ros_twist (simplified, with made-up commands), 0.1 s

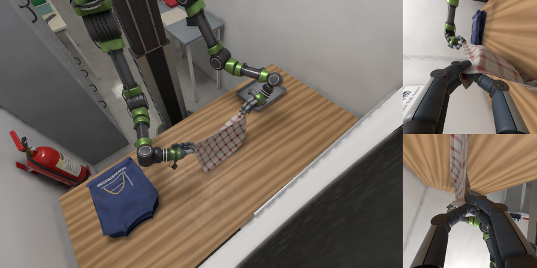R 590 -170 219, -13 80 -58, -88 -37 -30, 0, tips 0 1 142, 12 4 147, -12 1 148. L 587 178 219, 1 -99 -13, 0 13 -99, 0, tips 0 -1 141, 12 -6 147, -12 -4 147. Base. Camera 1013 -329 1049, -46 25 -85, 58 81 -8

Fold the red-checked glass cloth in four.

right_twist: {linear: {x: -0.088, y: 0.000, z: -0.060}, angular: {x: -0.05, y: 0.05, z: 0.00}}
right_gripper: {position: 0.000}
right_thumb: {thumb_x: 0.000, thumb_y: 0.000, thumb_z: 0.000}
right_index: {index_x: 0.000, index_y: 0.000, index_z: 0.000}
right_middle: {middle_x: 0.000, middle_y: 0.000, middle_z: 0.000}
left_twist: {linear: {x: -0.092, y: 0.001, z: -0.061}, angular: {x: 0.16, y: 0.00, z: -0.03}}
left_gripper: {position: 0.000}
left_thumb: {thumb_x: 0.000, thumb_y: 0.000, thumb_z: 0.000}
left_index: {index_x: 0.000, index_y: 0.000, index_z: 0.000}
left_middle: {middle_x: 0.000, middle_y: 0.000, middle_z: 0.000}
cmd_vel: {linear: {x: 0.000, y: 0.000}, angular: {z: 0.00}}
